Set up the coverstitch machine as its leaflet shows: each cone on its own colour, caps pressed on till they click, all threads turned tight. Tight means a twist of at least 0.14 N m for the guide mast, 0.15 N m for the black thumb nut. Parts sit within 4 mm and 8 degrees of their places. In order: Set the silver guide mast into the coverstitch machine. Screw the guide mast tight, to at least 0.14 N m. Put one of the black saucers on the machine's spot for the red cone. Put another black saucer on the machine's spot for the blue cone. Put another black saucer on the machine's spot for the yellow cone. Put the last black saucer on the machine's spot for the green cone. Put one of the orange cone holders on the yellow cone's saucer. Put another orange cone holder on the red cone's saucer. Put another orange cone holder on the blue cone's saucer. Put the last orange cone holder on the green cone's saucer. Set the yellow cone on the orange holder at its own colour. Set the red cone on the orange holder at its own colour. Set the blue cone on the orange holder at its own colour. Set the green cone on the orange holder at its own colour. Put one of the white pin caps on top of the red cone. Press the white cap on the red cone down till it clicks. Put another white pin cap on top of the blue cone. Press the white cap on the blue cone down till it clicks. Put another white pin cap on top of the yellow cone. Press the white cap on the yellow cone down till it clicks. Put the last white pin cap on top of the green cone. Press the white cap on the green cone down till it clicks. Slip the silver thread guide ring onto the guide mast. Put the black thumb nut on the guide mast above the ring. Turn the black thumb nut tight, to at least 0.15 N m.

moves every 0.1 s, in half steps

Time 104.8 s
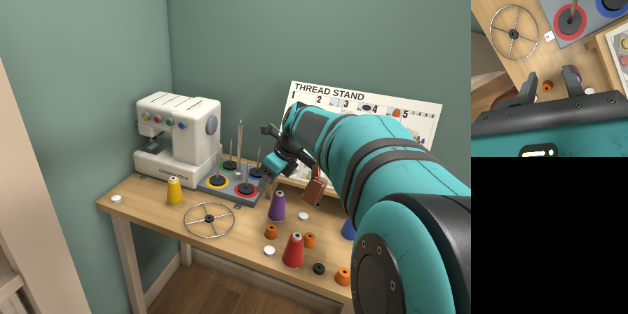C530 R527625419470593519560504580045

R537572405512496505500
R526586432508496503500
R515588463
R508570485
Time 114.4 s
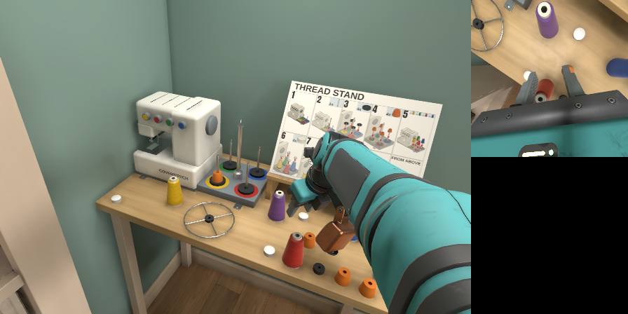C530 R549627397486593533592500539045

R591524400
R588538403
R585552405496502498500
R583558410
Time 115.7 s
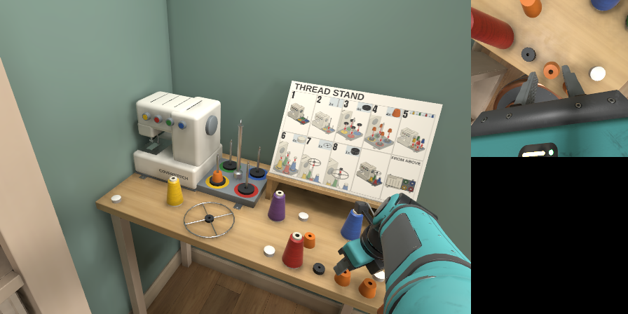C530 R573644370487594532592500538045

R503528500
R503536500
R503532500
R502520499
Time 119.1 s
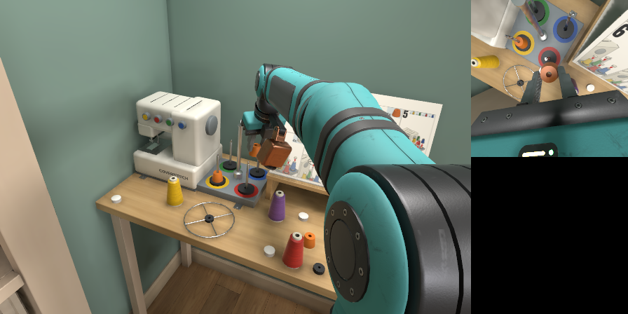C530 R518606446489594532595500532030

R467558542
R488546516
R497522503
hold
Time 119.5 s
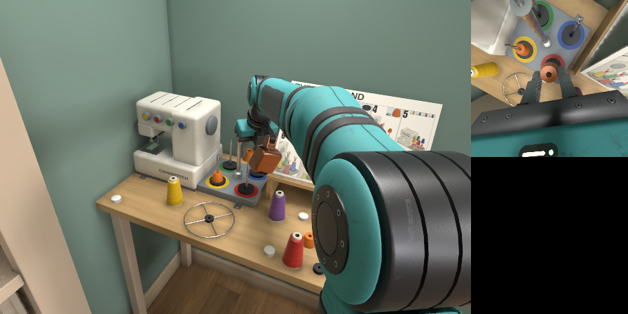C530 R515613449489594532595500532030

hold
hold
R502500496
R502504496
R502512496
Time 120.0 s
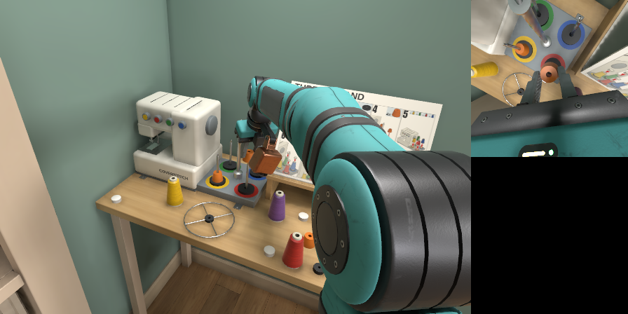C530 R516614449489594532595500532030

R500520497
R500524497
R500528497
R503542497
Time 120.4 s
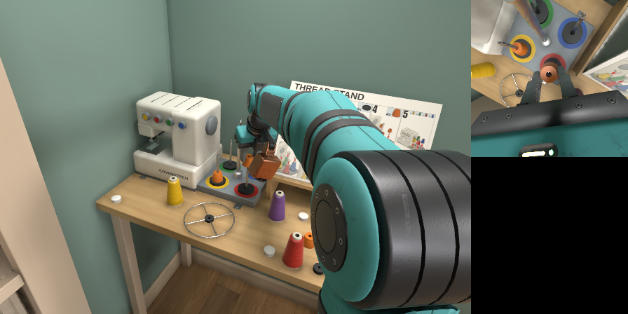C530 R515619449489594532595500532030

R502558499
R502580499
R500594497
R502594496
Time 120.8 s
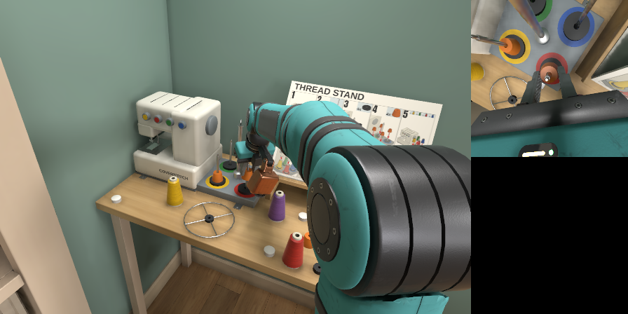C530 R516633449489594532595500532030

R502580496
R502550496
hold
R500502497
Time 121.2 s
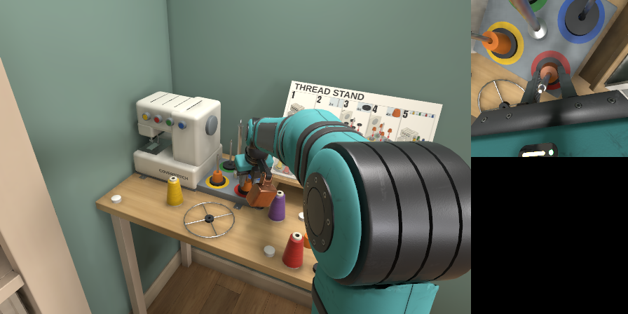C530 R516641449489594532595500532030

hold
hold
R500500497497500500511
hold
hold
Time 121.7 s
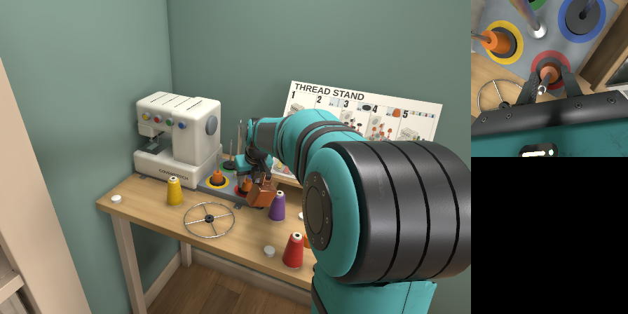C530 R516642449489594531595500532041

hold
R502482499
R502458499
R509430489
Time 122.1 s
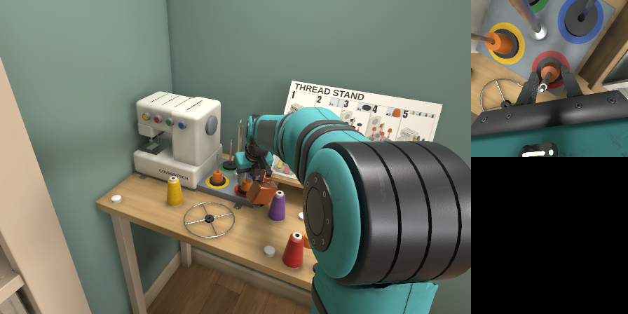C530 R516638449489594531595501532041

R523408472499500498500
R543416449495500497500
R564446424489500496500
R578482406485500495504
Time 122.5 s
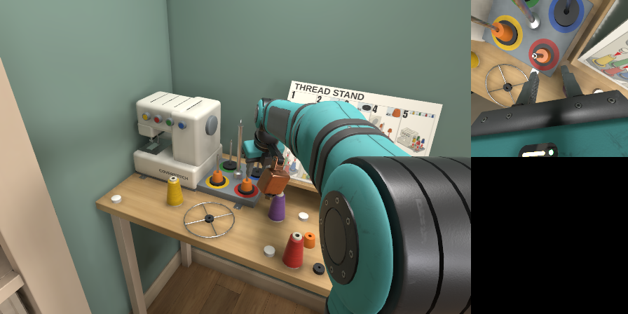C530 R523626440490596527595500532041

R585504397481498493500
R588514394478496493500
R588522394477496491500
R590532396477496491500
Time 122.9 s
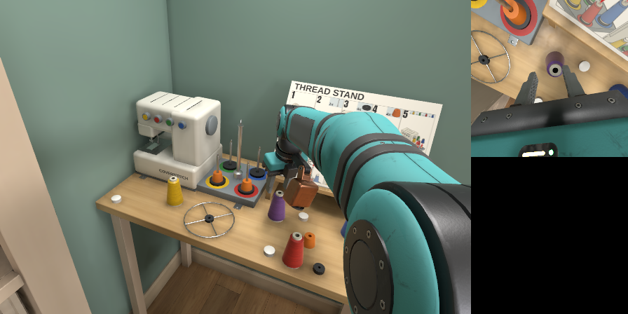C530 R538629423494599515594500534045

R587542398477494491500
R582550400479494491500
R581554401482494492500
R573556413486496493500
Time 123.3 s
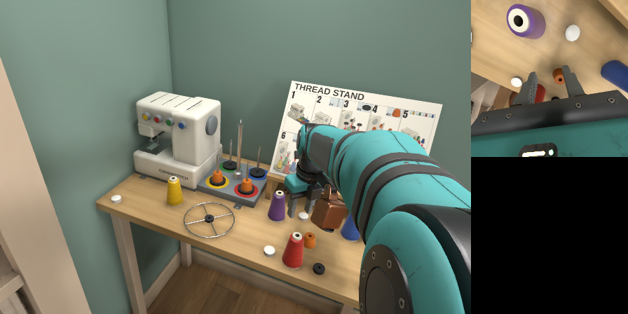C530 R552637406498600504593500537045

R557558432489496496500
R537548457
R519530476496500498500
hold
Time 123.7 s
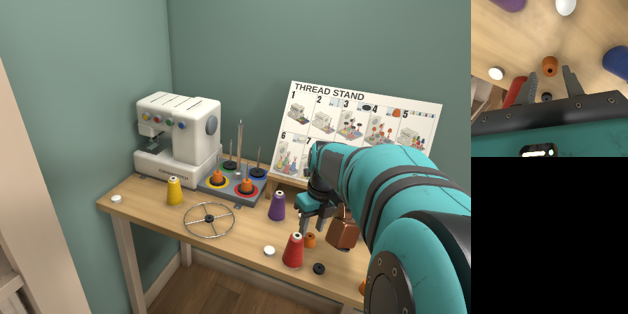C530 R558645399499600500592501538045

R502500496
hold
hold
R502510499
R502524499
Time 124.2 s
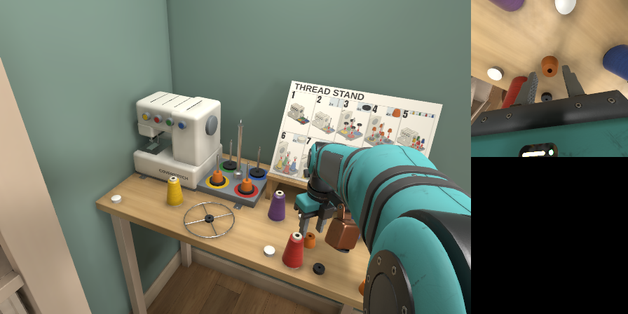C530 R558646399500600500593500538045

R502532499
R502528499
R500518497
hold
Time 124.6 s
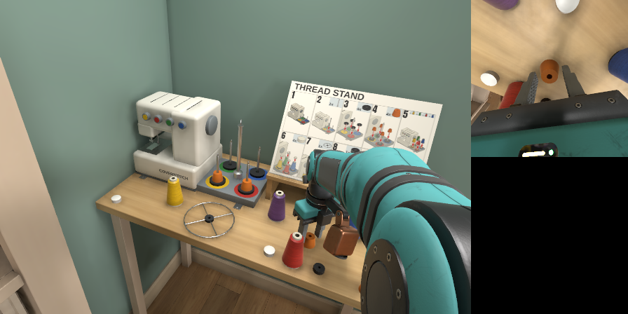C530 R558651399500600500593500538045

hold
hold
R502496499500500500480
hold
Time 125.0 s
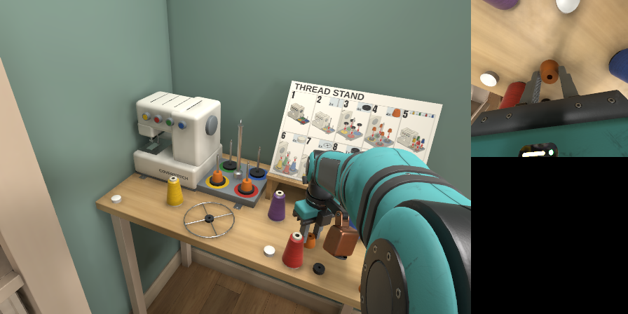C530 R558651399500600500593500538030

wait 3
R500498497500500500494
hold
hold
R502476499
R498454504
R490424525
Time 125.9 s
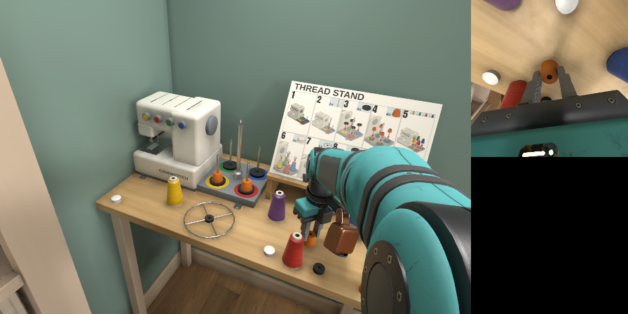C530 R558648400500600500593500538030

R478410551
R468402576
R461404592
R457408600
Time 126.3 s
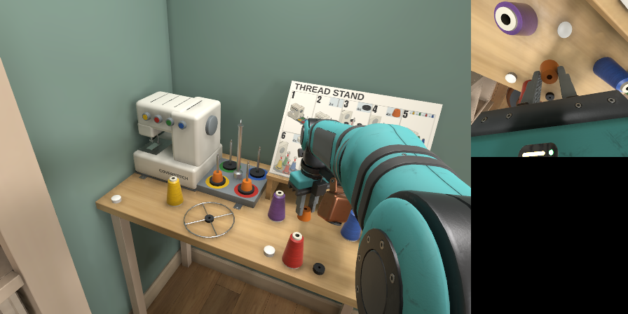C530 R554633411500600499593500538030

R456412605
R456416605
R456418605
R456416605
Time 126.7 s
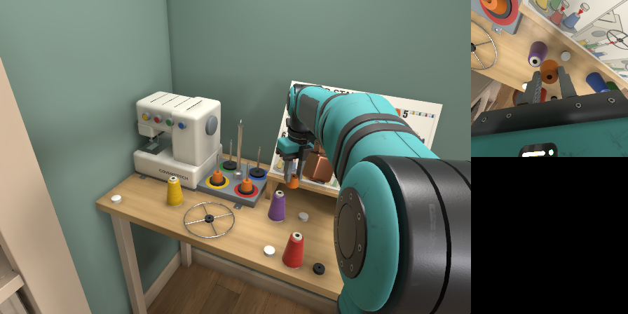C530 R546618429500600499593500538030

R454416606503502500500
R454416606
R454418606
R454418606
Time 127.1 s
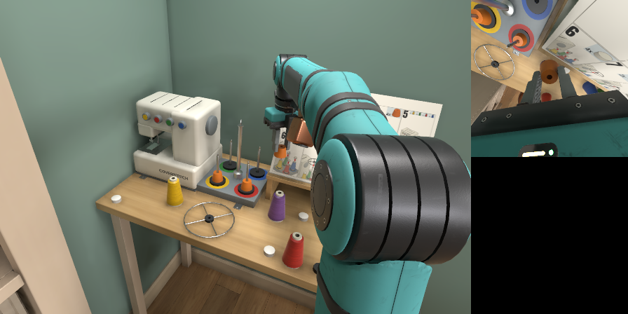C530 R538604447500600500593500537030

R454422606
R452446610
R455482610
R462540591
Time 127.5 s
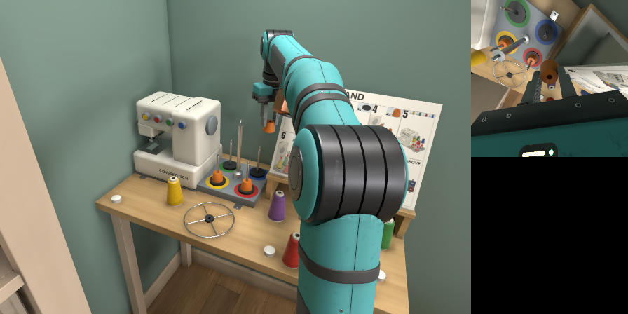C530 R530594466500600500593500537030

R473584563
R487602530
R495592510500502500500
R500558500
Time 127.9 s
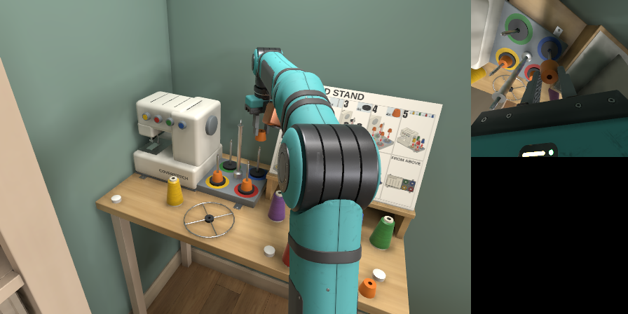C530 R526610474500600500593500537030

hold
R502504499
hold
hold
R502500496
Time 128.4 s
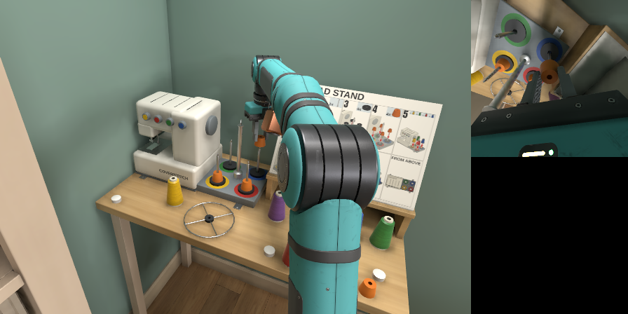C530 R526613474500600500593500536030

R502504496498500501500
R502512496
R502518496
R502524496
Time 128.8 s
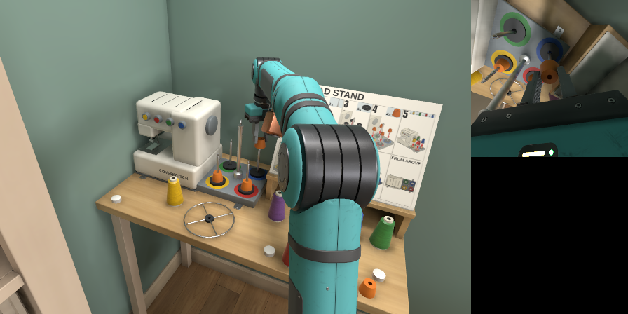C530 R526615474500600499593501536030

R502526496
R502538499
R502554499
R502578499
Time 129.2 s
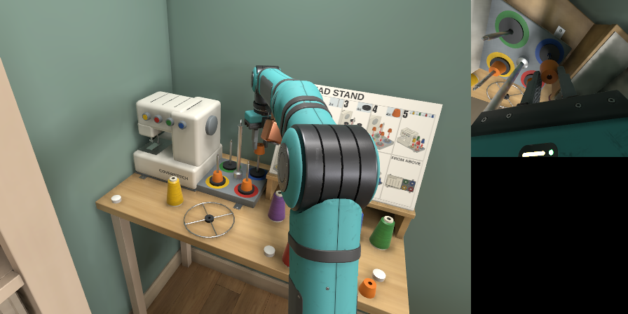C530 R526622474500600499593501536030

R500592497
R500592497
R500578497
R500548497
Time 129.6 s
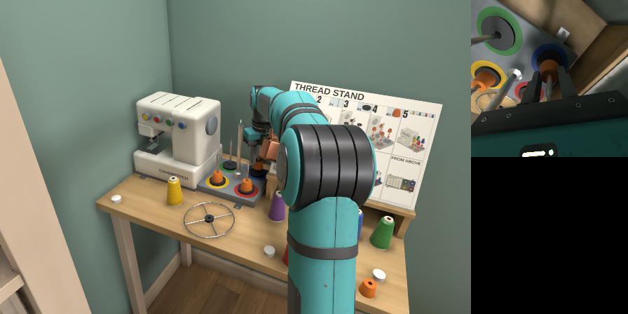C530 R526638474500600499593501536030

hold
hold
hold
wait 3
R502494499
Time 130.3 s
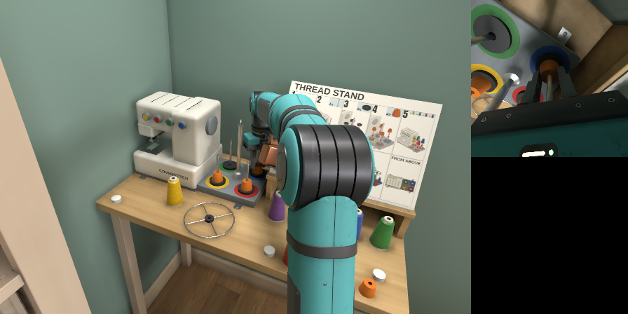C530 R526641474500600499593501536030

hold
hold
hold
R500498497501500502511
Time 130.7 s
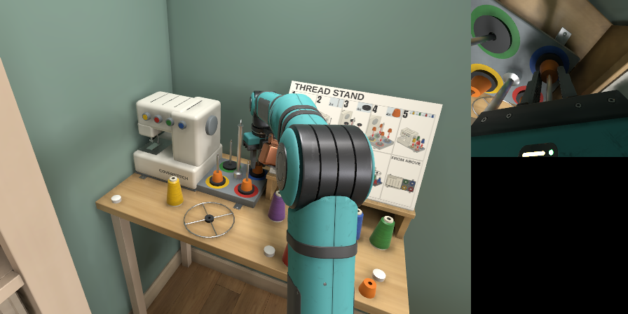C530 R526641474500600499593501536030

hold
hold
hold
R503492497
R503468497
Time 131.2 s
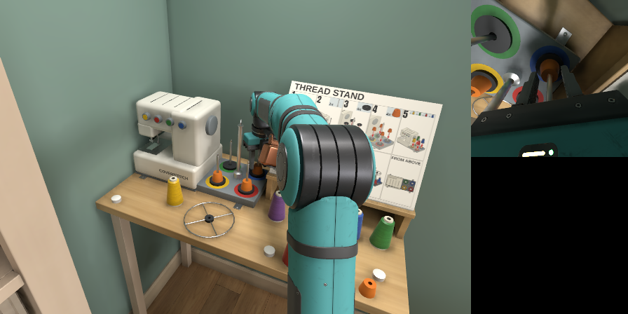C530 R526641474499600499593501536041

R502436499
R500400497
R500376497
R500362497
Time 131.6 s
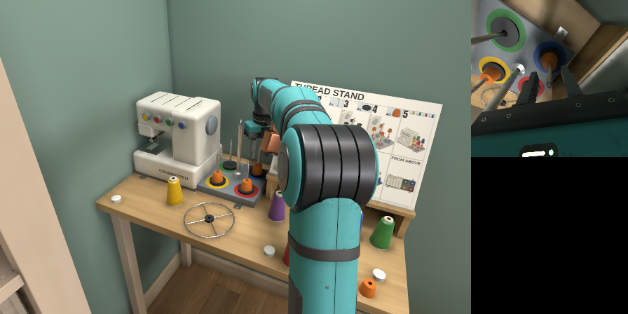C530 R526627474499600499593501536041

R500356497
R503356495
R508360485500498500500
R523382456
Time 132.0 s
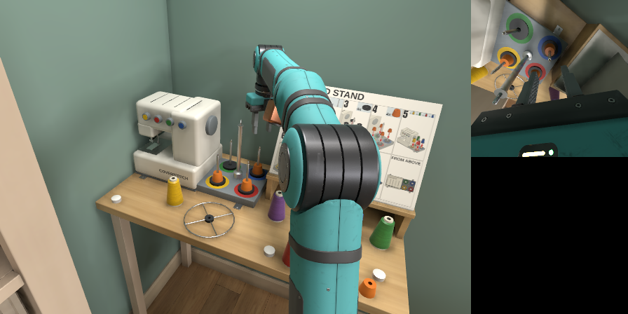C530 R527603474499600499593501537041

R541414425500496500504
R556460396500494500500
R562500383500492500500
R561530381500492500500
